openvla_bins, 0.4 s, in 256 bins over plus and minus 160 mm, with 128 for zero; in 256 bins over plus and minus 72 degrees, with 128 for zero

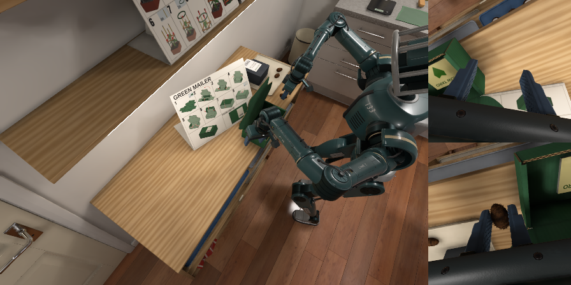R 363 -243 1204, -13 45 88, -56 70 -44, 23. L 173 -5 1031, -14 44 89, -95 18 -24, 60. Base. Camera 1863, 0 -53 -85

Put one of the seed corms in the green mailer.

79 193 93 128 129 129 49 128 128 128 128 128 128 139 128 128 128
